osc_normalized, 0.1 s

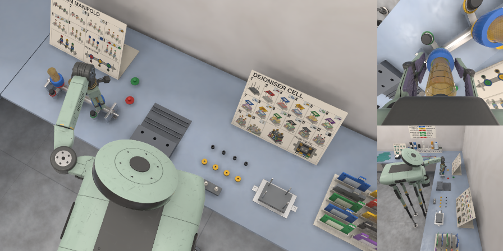R 560 391 108, 0 0 -100, 76 65 0, 66. Base. Camera -153 -246 1771, 38 12 -92, 25 -97 -2

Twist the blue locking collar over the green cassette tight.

[0.000, 0.000, 0.000, 0.000, 0.000, 0.317, -0.10, 0.000, 0.000, 0.000]
